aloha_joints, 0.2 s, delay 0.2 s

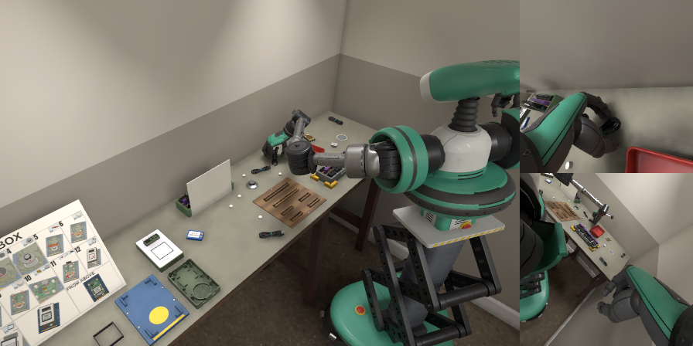R joints 135 122 -71 138 -49 101 166, 211 -331 322, 1 0 -100, 71 71 0, 3, tips 15 34 124, 16 60 125, 6 43 74, -10 40 66, -22 39 60. L joints 72 47 -70 76 36 -91 100, 605 387 18, 0 0 -100, -31 -95 0, 43, tips 15 -18 124, 23 -76 125, 6 -76 125, -10 -40 66, -22 -39 60. Torso joints 223. Base. Camera -658 815 964, 76 -21 -62, -27 -96 0
[1.250, 0.812, -1.222, 1.323, 0.627, -1.597, 1.740, 0.45, 0.015, -0.018, 0.124, 0.023, -0.076, 0.125, 0.006, -0.076, 0.125, -0.010, -0.040, 0.066, -0.022, -0.039, 0.060, 2.352, 2.135, -1.241, 2.413, -0.856, 1.755, 2.896, 0.03, 0.015, 0.034, 0.124, 0.016, 0.060, 0.125, 0.006, 0.043, 0.074, -0.010, 0.040, 0.066, -0.022, 0.039, 0.060, 0.223, 0.000, 0.000, 0.000]

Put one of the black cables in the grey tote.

[1.246, 0.813, -1.223, 1.322, 0.625, -1.589, 1.737, 0.35, 0.015, -0.023, 0.124, 0.023, -0.071, 0.125, 0.006, -0.071, 0.125, -0.010, -0.041, 0.065, -0.021, -0.039, 0.059, 2.352, 2.136, -1.241, 2.413, -0.857, 1.755, 2.895, 0.03, 0.015, 0.034, 0.125, 0.016, 0.060, 0.125, 0.007, 0.043, 0.074, -0.010, 0.040, 0.066, -0.021, 0.039, 0.060, 0.223, 0.000, 0.000, 0.000]
